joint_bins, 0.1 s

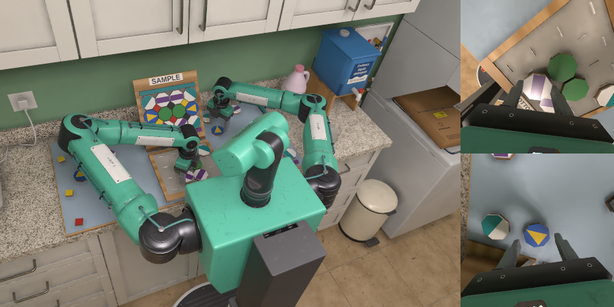R joints 86 33 -94 80 -92 84 -74, 687 -198 56, 0 -1 -100, -86 -51 0, 68. L joints 102 22 -112 115 92 -70 137, 460 35 59, 0 0 -100, 71 -70 0, 55. Torso joints 651. Base. Camera -412 373 1207, 59 -35 -73, -41 -91 11

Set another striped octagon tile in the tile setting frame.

127 128 128 127 128 127 129 158 127 128 128 128 127 128 128 107 128 128 128 128
